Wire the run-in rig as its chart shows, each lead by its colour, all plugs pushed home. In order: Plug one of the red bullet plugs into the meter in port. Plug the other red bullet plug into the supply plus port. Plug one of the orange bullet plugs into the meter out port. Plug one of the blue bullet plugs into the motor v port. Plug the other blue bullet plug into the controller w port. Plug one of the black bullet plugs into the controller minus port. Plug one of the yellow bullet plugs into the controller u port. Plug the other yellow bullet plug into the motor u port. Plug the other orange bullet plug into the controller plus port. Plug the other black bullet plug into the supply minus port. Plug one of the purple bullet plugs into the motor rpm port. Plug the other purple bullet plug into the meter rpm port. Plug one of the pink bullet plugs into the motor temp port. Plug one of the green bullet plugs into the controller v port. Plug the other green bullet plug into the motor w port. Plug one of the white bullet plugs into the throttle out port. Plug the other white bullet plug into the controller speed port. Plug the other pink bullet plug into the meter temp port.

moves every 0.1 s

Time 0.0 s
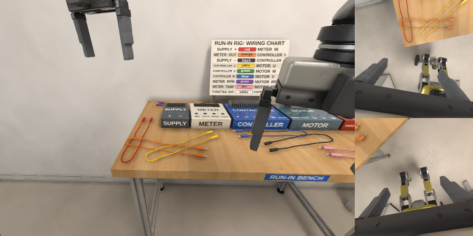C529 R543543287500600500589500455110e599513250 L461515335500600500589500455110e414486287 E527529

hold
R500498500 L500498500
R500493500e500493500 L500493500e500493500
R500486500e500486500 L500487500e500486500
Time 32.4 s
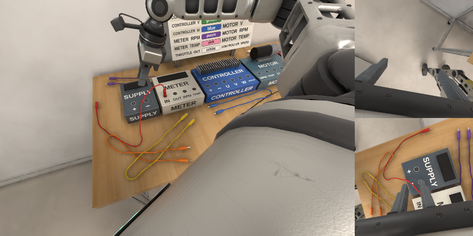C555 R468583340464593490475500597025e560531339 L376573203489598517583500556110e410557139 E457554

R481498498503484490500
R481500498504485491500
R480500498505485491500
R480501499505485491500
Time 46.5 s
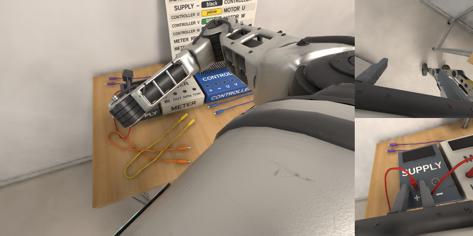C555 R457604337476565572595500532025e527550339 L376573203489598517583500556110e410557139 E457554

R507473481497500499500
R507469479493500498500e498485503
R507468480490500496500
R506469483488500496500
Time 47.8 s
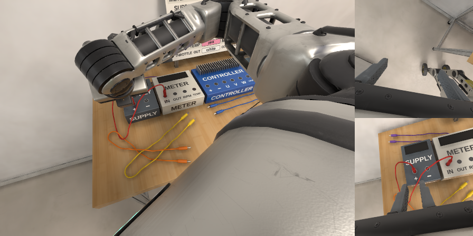C555 R462582323481581555595501532025e526537341 L376573203489598517583500556110e410557139 E457554

B500500488
B500500471
R501500501 L500500501 B500500454
L500500502 B500500443
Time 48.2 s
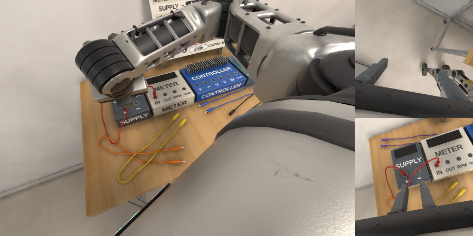C555 R462582323481581555595501532025e524537342 L376573203489598517583500556110e412557137 E457554

R501500501 B500500440
B500500446
B500500459
B500500476
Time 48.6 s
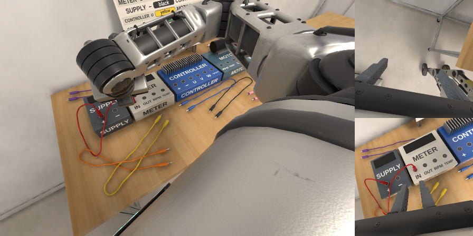C555 R462582323481581555595501532025e526537341 L376573204489598516583500556110e410556138 E457554

R499500499 L500500499
L500500498
hold
hold
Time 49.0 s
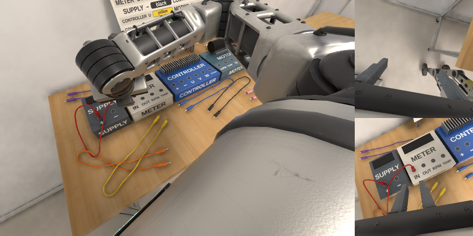C555 R462582323481581555595501532025e526537341 L376573203489598517583500556110e410557139 E457554

R500500500
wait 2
R500502498498497499500
R501504495496494498500
R502506491493490497500
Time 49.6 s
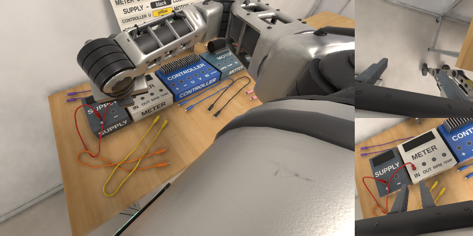C555 R462583322480583552593500536025e528537341 L376573203489598517583500556110e410557139 E457554

R502507489491487496500
R502508488490485495500
R503509487490485495500
R504509486490485494500
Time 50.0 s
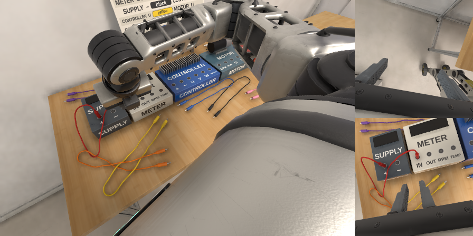C555 R463586317477591535584501554025e533538342 L376573203489598517583500556110e410557139 E457554

R504509487491485493500
R503508487491485492500
R504508487491485492500
R504508487492484492500
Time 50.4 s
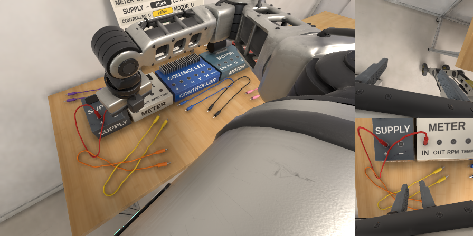C555 R464590312481596519572500570025e535539342 L376573203489598517583500556110e410557139 E457554

R505509488493484491500
R505508488493485490500
R505508488494485490500e491499500
R505508488494485490500
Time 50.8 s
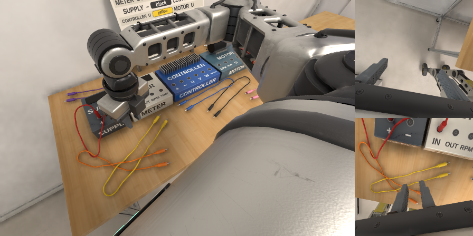C555 R467593307491599505554500584025e532539341 L376573203489598517583500556110e410557139 E457554

R506507488495485490500
R507507488495485489500
R506508489496485489500
R505508490497485489500
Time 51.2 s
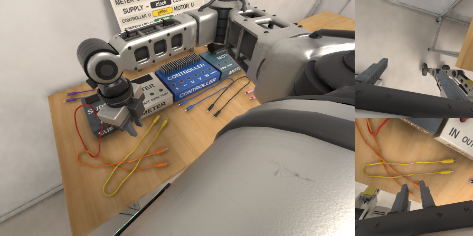C555 R469597301508600497531500595025e526540341 L376573203489598517583500556110e410557139 E457554

R506507490497484489500
R506507490498485489500
R506508491499485489500
R506510492500485489500
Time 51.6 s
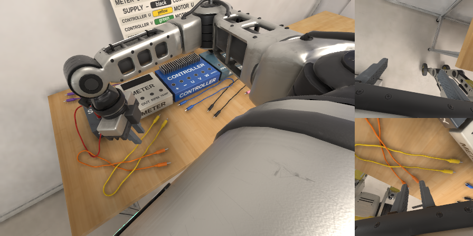C555 R472600297525597498508500600025e517542339 L376573203489598517583500556110e410557139 E457554

R505511493500486489500
R504512494500487489500
R504513495501486490500e476498490
R504514496502486490500e475491490
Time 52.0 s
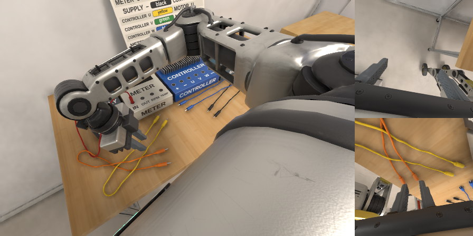C555 R474604295539592503490500600025e508544335 L376573203489598516583500556110e410557139 E457554

R504514496502487491500e474491488
R503516497502488491500e477496488
R503516498502488492500e479501487
R502513498502490493500
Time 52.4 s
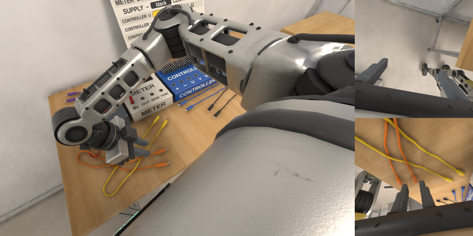C555 R475612293551585516469500595025e498542330 L376573203489598516583500556110e410557139 E457554

R502509499502493495500
hold
R500501500
hold
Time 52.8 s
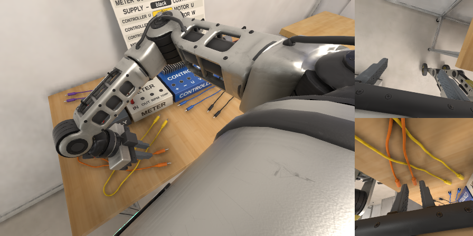C555 R476615293553582521463500593025e495543328 L376573203489598517583500556110e410557139 E457554

hold
R504502501501501498500
R509504503502502496500e498498499
R511505504502502495500e497495499
R511505505502502496500e499496500
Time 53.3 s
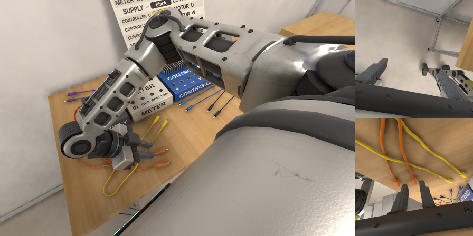C555 R478616294557579522465500594025e494542327 L376573203489598517583500556110e410557139 E457554

R512506505501502497500e503500502
R512508505e505502503
R509511503
R505512501
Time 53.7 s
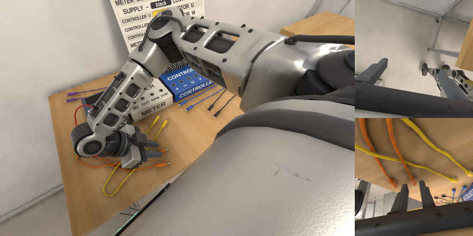C555 R483619296560577521467500594025e496543328 L376573203489598517583500556110e410557139 E457554

R502510501
R501507501
R500503500
hold
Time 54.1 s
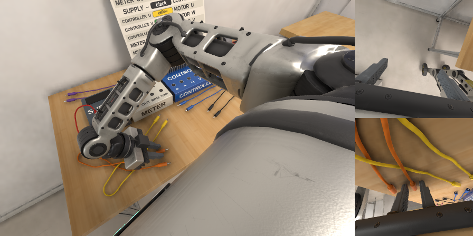C555 R484622296560577521467500594025e496545328 L376573203489598517583500556110e410557139 E457554

R500500499500500500475
hold
R500500500
hold
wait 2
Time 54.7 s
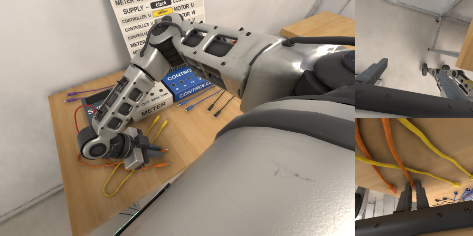C555 R484622296560577521467500594011e496545328 L376573203489598517583500556110e410557139 E457554

R500490500500501501500
R500478500499502502500
R498467503498503506500
R497463506497505510500
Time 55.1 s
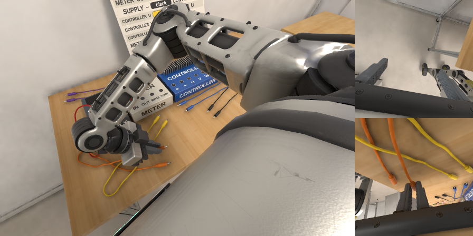C555 R484616296558579519468500595011e500540331 L376573203489598517583500556110e410557139 E457554

R496470511496508514500
R495480514496509515500
R494486515496509516500
R493487515496509517500
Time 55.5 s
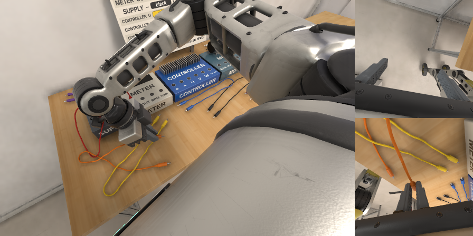C555 R482605301542590509479500598011e515532338 L376573203489598517583500556110e410557139 E457554

R493487516497509517500e540489510
R494488516498509517500e539491507
R493488517499509517500e539493505
R493488518499509517500
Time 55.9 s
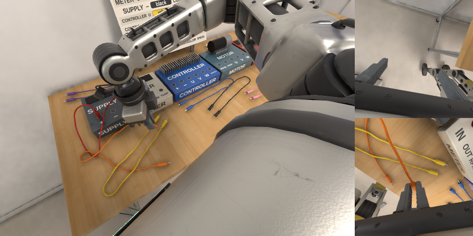C555 R479598308515599501495500600011e532528342 L376573203489598517583500556110e410557139 E457554

R493488518500509517500
R493489518500509518500
R493489519501509518500
R493490521502509517500
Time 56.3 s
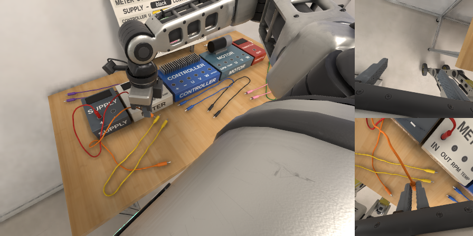C555 R476594316489599501508500600011e548528341 L376573203489598517583500556110e410557139 E457554

R493490521502509517500
R493490521502509517500
R494490522503509517500
R494491523504509517500
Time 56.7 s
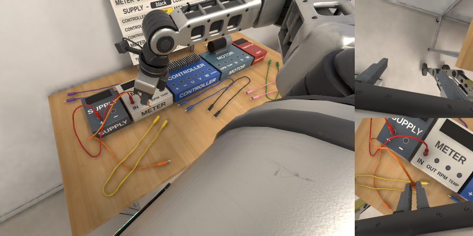C555 R473589326465593508522500598011e562530338 L376573203489598517583500556110e410557139 E457554

R493491523505509517500
R493491523505509517500
R492490525506509517500
R490491526506508517500
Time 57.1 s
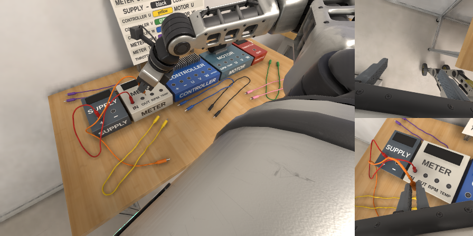C555 R470585336445581521535499594011e571532334 L376573203489598517583500556110e410557139 E457554

R486500528506508515500
R485511527506508513500
R489526517504506510500
R496537506503503506500e495514502
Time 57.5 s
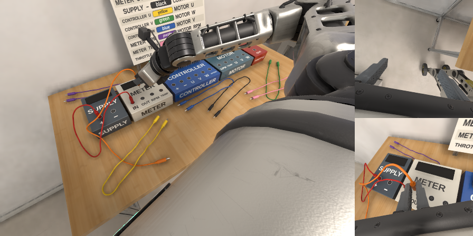C555 R464590346434567533544500590011e571536334 L376573203489598517583500556110e410557139 E457554

R500535500502502503500e494512502
R500525499501501502500
R500513500
hold
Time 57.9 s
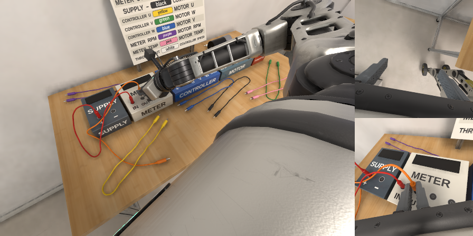C555 R464601346432564535546500589011e569541335 L376573203489598517583500556110e410557139 E457554

R500500500
hold
hold
hold
